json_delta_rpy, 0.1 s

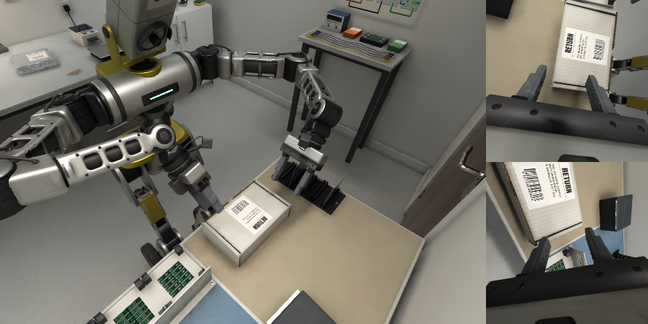R 425 -87 150, 61 17 -78, 78 2 62, 56. L 509 104 151, 2 -60 -80, -100 1 -3, 64. Base. Camera 748 -314 707, -48 50 -72, 70 71 3

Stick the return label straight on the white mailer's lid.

{"right": {"position": {"x": -3.4, "y": -11.8, "z": 7.1}, "rotation": {"roll": 0.7, "pitch": 2.2, "yaw": -0.2}, "grip": 0.69}, "left": {"position": {"x": -5.6, "y": 13.4, "z": 7.5}, "rotation": {"roll": -0.1, "pitch": 0.2, "yaw": -0.2}, "grip": 0.63}}
